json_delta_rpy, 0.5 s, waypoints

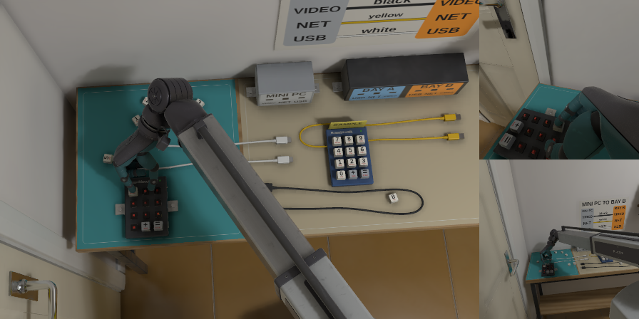R 687 306 45, -63 4 -78, 26 95 -16, 10, tips 15 26 122, 16 66 123, 6 36 87, -9 31 78, -18 32 70. Base. Camera 322 224 1340, 26 -10 -96, -34 -94 1

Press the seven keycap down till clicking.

{"arm": {"position": {"x": -10.2, "y": -28.2, "z": 30.0}, "rotation": {"roll": -1.1, "pitch": 0.4, "yaw": 0.3}, "grip": 0.13, "thumb": {"thumb_x": 0.0, "thumb_y": 0.6, "thumb_z": 0.0}, "index": {"index_x": -1.9, "index_y": 2.0, "index_z": 0.3}, "middle": {"middle_x": -0.1, "middle_y": -0.1, "middle_z": -1.0}, "ring": {"ring_x": 0.0, "ring_y": 0.2, "ring_z": -0.9}, "little": {"little_x": 0.4, "little_y": -0.1, "little_z": 0.0}}, "base": {"forward": -0.1, "left": -0.1, "turn_left": 0.0}}
